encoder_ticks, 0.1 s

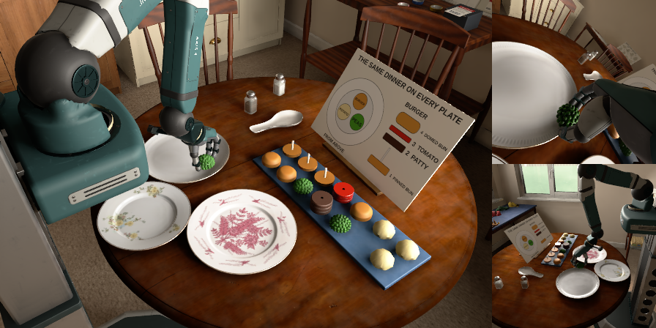R joints -26 64 133 -55 0, 381 171 66, 0 0 -100, 90 44 0, 47, tips 15 15 124, 24 77 125, 6 78 125. Torso joints 778. Base. Camera -37 -616 817, 44 62 -65, 82 -58 0
1756,2781,3565,1426,2043,47,15,15,124,24,77,125,6,78,125,778,0,0,2048

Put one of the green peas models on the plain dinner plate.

1671,2790,3544,1435,2050,33,16,30,122,23,70,124,6,70,123,778,0,0,2048
